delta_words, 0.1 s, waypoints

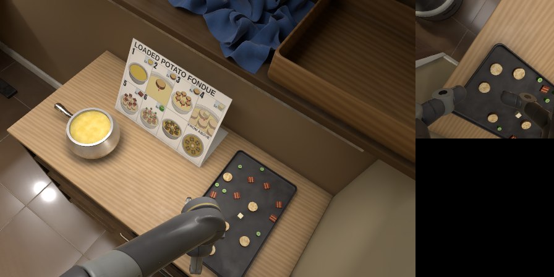R 47 995 219, 0 100 5, 4 -5 100, 52, tips 0 -41 167, 30 121 160, 0 34 160, -30 121 160. Base. Camera 1923, 7 87 50, 100 -8 0

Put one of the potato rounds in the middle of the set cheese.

R right 0 tipaway 0 close 1t500501498i500503497m500500499r500503497 B512500500
